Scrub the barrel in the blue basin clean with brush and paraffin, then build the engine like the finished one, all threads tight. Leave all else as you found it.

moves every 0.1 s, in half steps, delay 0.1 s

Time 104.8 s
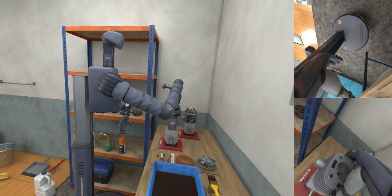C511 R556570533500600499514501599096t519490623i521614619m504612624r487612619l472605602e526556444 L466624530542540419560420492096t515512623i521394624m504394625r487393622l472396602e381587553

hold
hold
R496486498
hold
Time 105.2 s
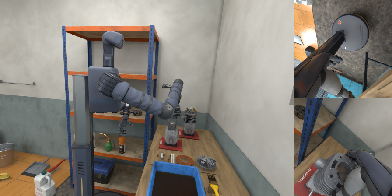C511 R555570533501600499514501599096t519490623i521614619m504612624r487612619l472605602e526555443 L465624530542540419560420492096t515512623i521394624m504394625r487393622l472396602e381587553

hold
R496490500502500500500
R496492502
R496494502
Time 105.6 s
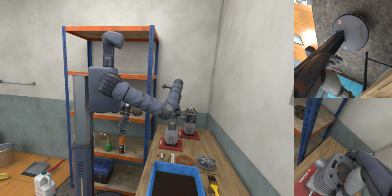C511 R556570533500600499514501599096t519490623i521614619m504612624r487612619l472605602e526556443 L465624530542540419560420492096t515512623i521394624m504394625r487393622l472396602e381587553

R496494500
R496496498
R496496498
R496494498
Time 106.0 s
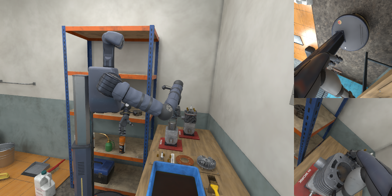C511 R556572533500600499514501599096t519490623i521614619m504612624r487612619l472605602e525557444 L466624530542540419560420492096t515512623i521394624m504394625r487393622l472396602e381587553

R496494498
hold
hold
hold
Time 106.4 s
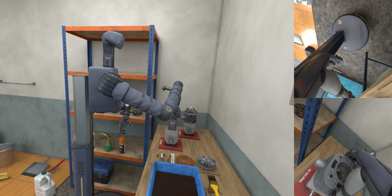C511 R556574533500600499514501599096t519490623i521614619m504612624r487612619l472605602e525557443 L466624530542540419560420492096t515512623i521394624m504394625r487393622l472396602e381587553

R496506498
R496528498
R496540496
R496538498502498500500
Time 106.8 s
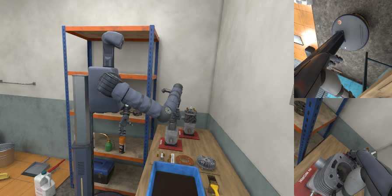C511 R556579533500600499514501599096t519490623i521614619m504612624r487612619l472605602e524560443 L465624530542540419560420492096t515512623i521394624m504394625r487393622l472396602e381587553

R496538498
R496538498
R496536498
R496534498
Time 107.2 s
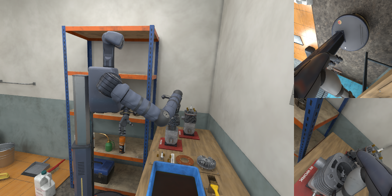C511 R556591533500600500513500599096t519490623i521614619m504612624r487612619l472605602e521565441 L465624530542540419560420492096t515512623i521394624m504394625r487393622l472396602e381587553

R498528498
R498520498
R496510498
R496502498
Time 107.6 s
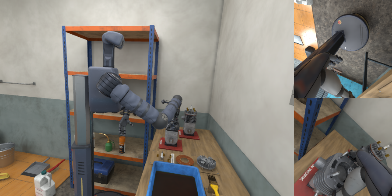C511 R556599533500600500513500599096t519490623i521614619m504612624r487612619l472605602e519569441 L466624530542540419560420492096t515512623i521394624m504394625r487393622l472396602e381587553

R496494498
hold
hold
R496500498t499523503i500487505m500490502r500496501
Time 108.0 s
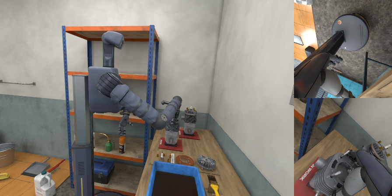C511 R556600533500600500513500599096t519490623i521614619m504612624r487612619l472605602e518570441 L465624530542540419560420492096t515512623i521394624m504394625r487393622l472396602e381587553

Rt499500500i500500501m500500501r500500501
Rt500499500i500501499m500501499r500502499l500502499
Rt500497500i500501499m500502498r500502498l500503498
R498502498t501498500i500502498m500503497r500504497
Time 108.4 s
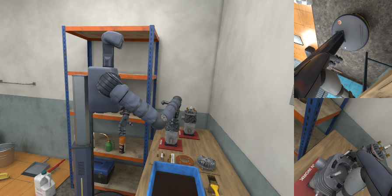C511 R556600533500600500513500599096t519487622i521617618m504614624r487614618l472606601e518570441 L465624530542540419560420491096t515512623i521394624m504394625r487393622l472396602e381587553

Rt500495498i500507494m500506495r500507495l501505496
Rt498487492i500512490m500511491r500512490l499517485
Rt496484489m500507493r500510492l499517484
Rt496490493i500504496m501502497r500504497l499513486
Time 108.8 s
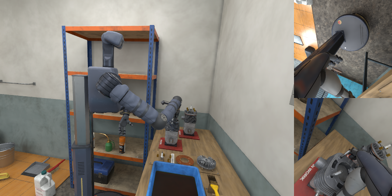C511 R555600533500600500513500599096t518476618i521627610m503623616r487624610l472617593e518570441 L465624530542540419560420491096t515512623i521394624m504394625r487393622l472396602e381587553

Rt498498497i500498501r501498502l500503496
Rt500502500i500495504r501496503l501498502
Rt500502501i500494506l501497503
Rr500499501
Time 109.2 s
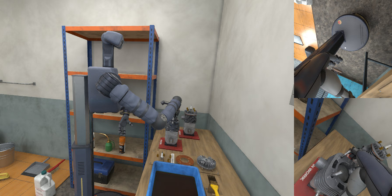C511 R555601533500600500513500599096t515471612i521625611m504623615r488624611l471619590e518570441 L465624530542540419560420491096t515512623i521394624m504394625r487393622l472396602e381587553

Rl500502498
Rl500502498
Rl499502498
hold
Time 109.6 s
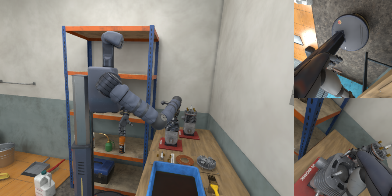C511 R555601533500600500513500599096t515472614i521622614m504623615r488623611l471618591e518570441 L465624530542540419560420492096t515512623i521394624m504394625r487393622l472396602e381587553

Rl500501499
hold
R500498500
hold
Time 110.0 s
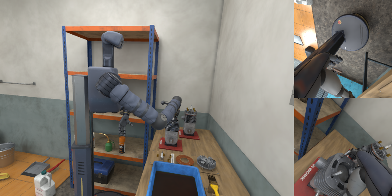C511 R555601533500600500513500599096t515472614i521622614m504623615r488623611l471619591e518570441 L465624530542540419560420491096t515512623i521394624m504394625r487393622l472396602e381587553

hold
R500486500
R500466500
R500450502498502500500
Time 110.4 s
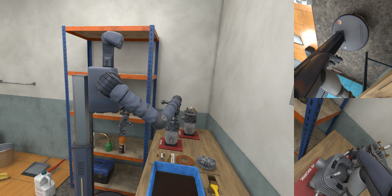C511 R555598533500600500513500599096t515472614i521622614m504623615r488623611l471619590e518569441 L465624530542540419560420491096t515512623i521394624m504394625r487393622l472396602e381587553

R500442506496502502500
R501434514492504502500
R503428522486508503500
R503442522488508503500
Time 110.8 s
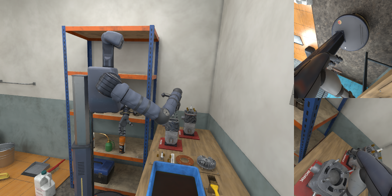C511 R556585535499600496516505599096t515472614i521622614m504623615r488623611l471619590e522563444 L465624529542540419560420491096t515512623i521394624m504394625r487393622l472396602e381587553

R502472510
R500494500
hold
hold
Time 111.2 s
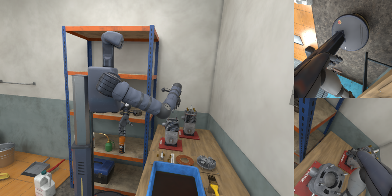C511 R556579537498600492518509598096t515472614i521622614m504623615r488623611l471619590e524557449 L465624530542540419560420492096t515512623i521394624m504394625r487393622l472396602e381587553

hold
hold
R502502502
R504504502
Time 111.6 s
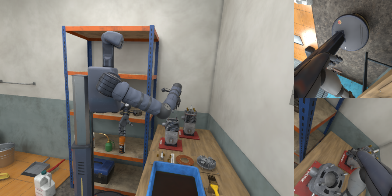C511 R556579537498600492518509598096t515472614i521622614m504623615r488623611l471619590e524557449 L465624530542540419560420492096t515512623i521394624m504394625r487393622l472396602e381587553

hold
hold
hold
Ri500499500m500499501
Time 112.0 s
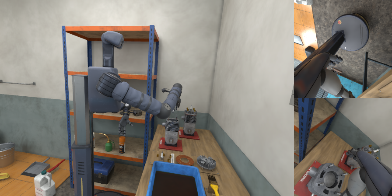C511 R556580537498600492518509598096t515472614i521622614m504623615r488623611l471619590e524557449 L465624530542540419560420491096t515512623i521394624m504394625r487393622l472396602e381587553

R500500500t500503502i499496503m499485505r500493503l500499501
Rt500508506i497491507m500448497r499462506l501483512
Rt499513508i495487508m501432476r501427484l504446513
Rt499513507i496487506m502444457r502431459l507426485
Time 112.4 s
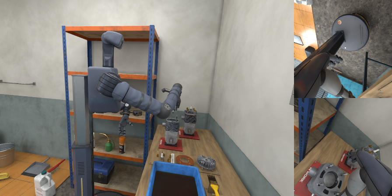C511 R556580537498600492518508598096t515477618i518617619m504585617r487596617l472608600e524557449 L465624530542540419560420491096t515512623i521394624m504394625r487393622l472396602e381587553

Rt501509504r501462452l505443456
Rm501492483r501490471l503478461
Rm501498494r501499492l501497482
Rr501500498l501500494
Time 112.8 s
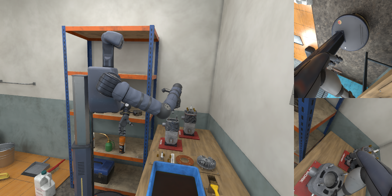C511 R556580537498600492518508598072t515488623i515606623m506544576r489541568l478539565e524557449 L465624530542540419560420491096t515512623i521394624m504394625r487393622l472396602e381587553

Rr500500498l500500496
Rr500500498
hold
hold
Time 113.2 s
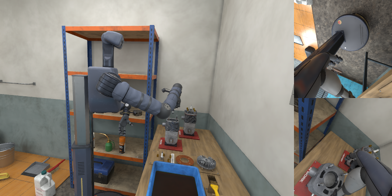C511 R556580537498600492518508598072t516488623i515606623m507544574r490540567l478539560e524557449 L465624530542540419560420491096t515512623i521394624m504394625r487393622l472396602e381587553

hold
hold
hold
hold
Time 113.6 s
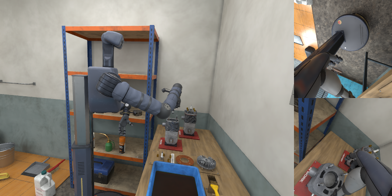C511 R556580537498600492518508598072t516488623i515606623m507544574r490540567l478539560e524557449 L465624530542540419560420491096t515512623i521394624m504394625r487393622l472396602e381587553

hold
hold
hold
hold
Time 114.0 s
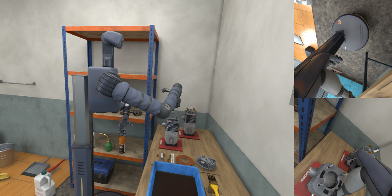C511 R556580537498600492518508598072t516488623i515606623m507544574r490540567l478539560e524557449 L465624530542540419560420491096t515512623i521394624m504394625r487393622l472396602e381587553

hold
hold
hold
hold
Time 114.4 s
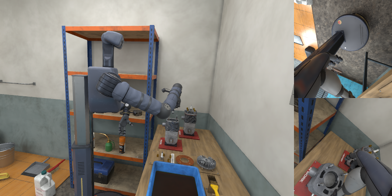C511 R556580537498600492518508598072t516488623i515606623m507544574r490540567l478539560e524557449 L465624530542540419560420491096t515512623i521394624m504394625r487393622l472396602e381587553

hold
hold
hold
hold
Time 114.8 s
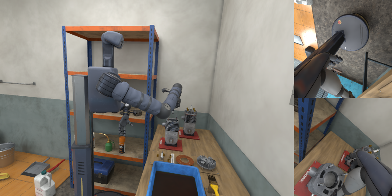C511 R556580537498600492518508598072t516488623i515606623m507544574r490540567l478539560e524557449 L465624530542540419560420491096t515512623i521394624m504394625r487393622l472396602e381587553

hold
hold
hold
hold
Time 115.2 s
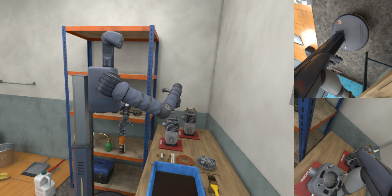C511 R556580537498600492518508598072t516488623i515606623m507544574r490540567l478539560e524557449 L465624530542540419560420491096t515512623i521394624m504394625r487393622l472396602e381587553

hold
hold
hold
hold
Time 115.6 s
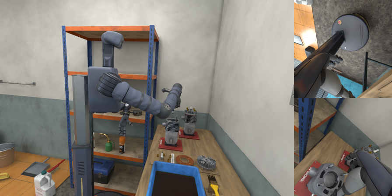C511 R556580537498600492518508598072t516488623i515606623m507544574r490540567l478539560e524557449 L465624530542540419560420491096t515512623i521394624m504394625r487393622l472396602e381587553

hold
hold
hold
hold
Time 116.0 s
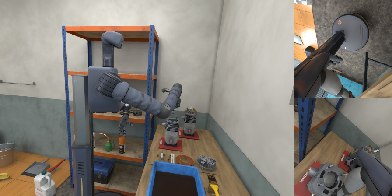C511 R556580537498600492518508598072t516488623i515606623m507544574r490540567l478539560e524557449 L465624530542540419560420491096t515512623i521394624m504394625r487393622l472396602e381587553

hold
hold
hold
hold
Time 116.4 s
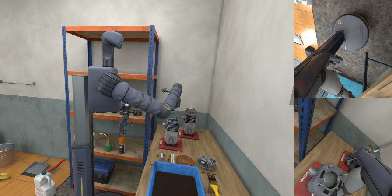C511 R556580537498600492518508598072t516488623i515606623m507544574r490540567l478539560e524557449 L465624530542540419560420491096t515512623i521394624m504394625r487393622l472396602e381587553

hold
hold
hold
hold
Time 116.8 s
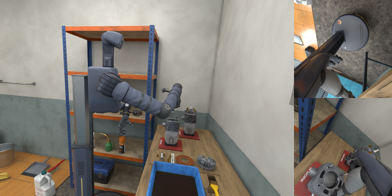C511 R556580537498600492518508598072t516488623i515606623m507544574r490540567l478539560e524557449 L465624530542540419560420491096t515512623i521394624m504394625r487393622l472396602e381587553

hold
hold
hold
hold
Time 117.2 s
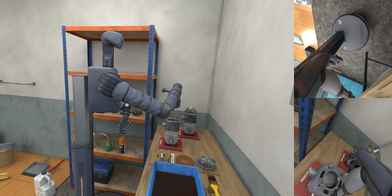C511 R556580537498600492518508598072t516488623i515606623m507544574r490540567l478539560e524557449 L465624530542540419560420491096t515512623i521394624m504394625r487393622l472396602e381587553

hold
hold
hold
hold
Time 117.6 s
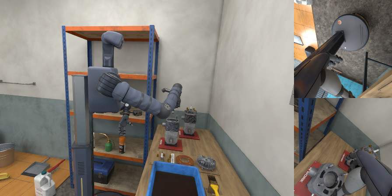C511 R556580537498600492518508598072t516488623i515606623m507544574r490540567l478539560e524557449 L465624530542540419560420491096t515512623i521394624m504394625r487393622l472396602e381587553

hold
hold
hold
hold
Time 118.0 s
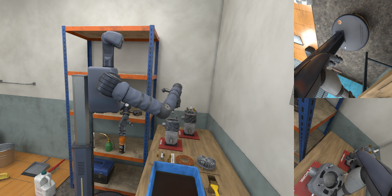C511 R556580537498600492518508598072t516488623i515606623m507544574r490540567l478539560e524557449 L465624530542540419560420491096t515512623i521394624m504394625r487393622l472396602e381587553

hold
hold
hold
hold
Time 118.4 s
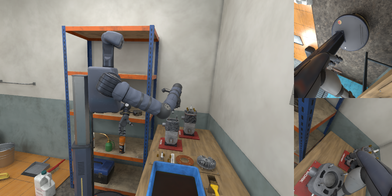C511 R556580537498600492518508598072t516488623i515606623m507544574r490540567l478539560e524557449 L465624530542540419560420491096t515512623i521394624m504394625r487393622l472396602e381587553

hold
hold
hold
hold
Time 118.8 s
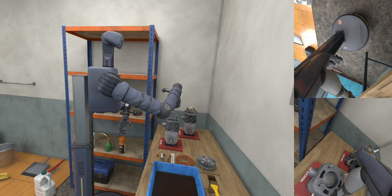C511 R556580537498600492518508598072t516488623i515606623m507544574r490540567l478539560e524557449 L465624530542540419560420491096t515512623i521394624m504394625r487393622l472396602e381587553

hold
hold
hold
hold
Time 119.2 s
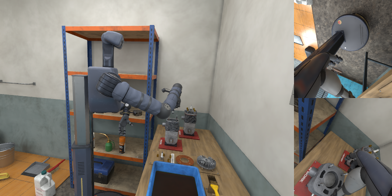C511 R556580537498600492518508598072t516488623i515606623m507544574r490540567l478539560e524557449 L465624530542540419560420491096t515512623i521394624m504394625r487393622l472396602e381587553

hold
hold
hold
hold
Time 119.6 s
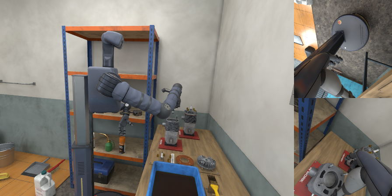C511 R556580537498600492518508598072t516488623i515606623m507544574r490540567l478539560e524557449 L465623530542540419560420491096t515512623i521394624m504394625r487393622l472396602e381587553

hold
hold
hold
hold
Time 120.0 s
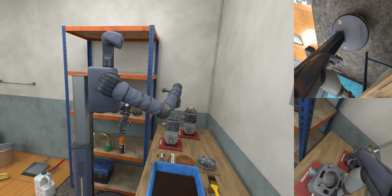C511 R556580537498600492518508598072t516488623i515606623m507544574r490540567l478539560e524557449 L465624530542540419560420491096t515512623i521394624m504394625r487393622l472396602e381587553

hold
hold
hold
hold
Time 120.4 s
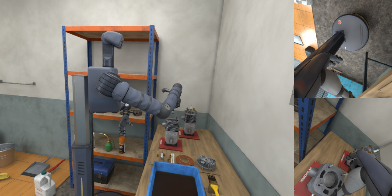C511 R556580537498600492518508598072t516488623i515606623m507544574r490540567l478539560e524557449 L465624530542540419560420491096t515512623i521394624m504394625r487393622l472396602e381587553

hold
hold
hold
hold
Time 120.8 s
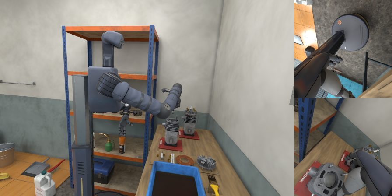C511 R556580537498600492518508598072t516488623i515606623m507544574r490540567l478539560e524557449 L465623530542540419560420491096t515512623i521394624m504394625r487393622l472396602e381587553

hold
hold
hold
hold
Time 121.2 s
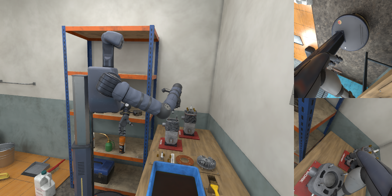C511 R556580537498600492518508598072t516488623i515606623m507544574r490540567l478539560e524557449 L465624530542540419560420491096t515512623i521394624m504394625r487393622l472396602e381587553

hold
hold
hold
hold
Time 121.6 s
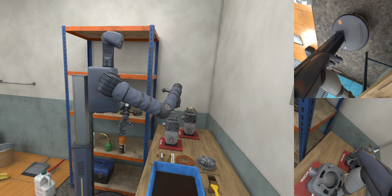C511 R556580537498600492518508598072t516488623i515606623m507544574r490540567l478539560e524557449 L465624530542540419560420491096t515512623i521394624m504394625r487393622l472396602e381587553

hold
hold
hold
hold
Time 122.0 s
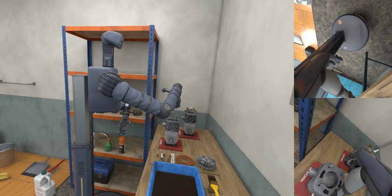C511 R556580537498600492518508598072t516488623i515606623m507544574r490540567l478539560e524557449 L465623530542540419560420491096t515512623i521394624m504394625r487393622l472396602e381587553

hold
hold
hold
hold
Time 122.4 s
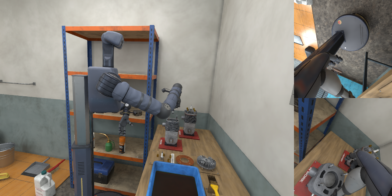C511 R556580537498600492518508598072t516488623i515606623m507544574r490540567l478539560e524557449 L465624530542540419560420491096t515512623i521394624m504394625r487393622l472396602e381587553

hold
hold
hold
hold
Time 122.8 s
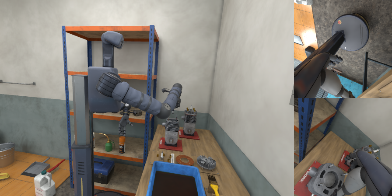C511 R556580537498600492518508598072t516488623i515606623m507544574r490540567l478539560e524557449 L465624530542540419560420491096t515512623i521394624m504394625r487393622l472396602e381587553

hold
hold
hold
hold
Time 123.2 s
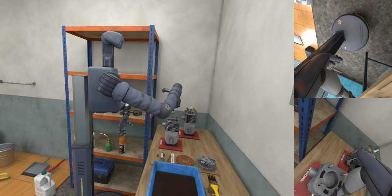C511 R556580537498600492518508598072t516488623i515606623m507544574r490540567l478539560e524557449 L465624530542540419560420491096t515512623i521394624m504394625r487393622l472396602e381587553

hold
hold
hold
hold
